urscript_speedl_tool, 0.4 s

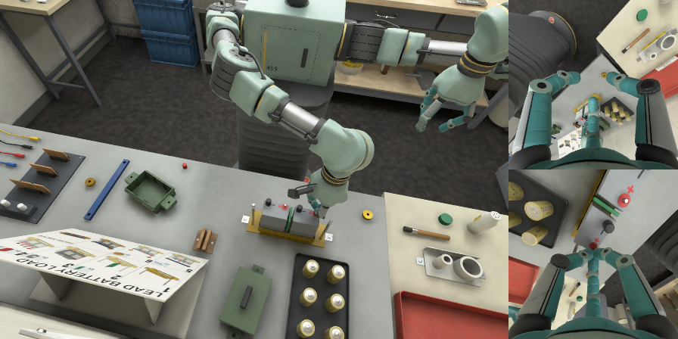R 181 631 326, -1 100 0, 22 0 98, 0, tips 0 -7 147, 6 4 147, -7 4 147. L 448 478 486, -1 100 0, 89 1 -47, 46, tips 0 31 146, 26 -15 146, -27 -16 146. Base. Camera 776, 2 82 57, 100 -2 0

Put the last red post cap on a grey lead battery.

speedl(in_tool([0.177, 0.055, -0.028, 0.00, 0.00, 0.00]), a=5) # right
rq_move(227) # right
set_thumb([0.000, -0.022, 0.003]) # right
set_index([0.021, 0.013, 0.003]) # right
set_middle([-0.021, 0.011, 0.004]) # right
speedl(in_tool([0.004, -0.004, -0.002, 0.01, 0.00, 0.00]), a=5) # left
rq_move(173) # left
set_thumb([0.000, 0.000, 0.000]) # left
set_index([0.000, 0.000, 0.000]) # left
set_middle([0.000, 0.000, 0.000]) # left
set_base([0.000, 0.001, 0.001])
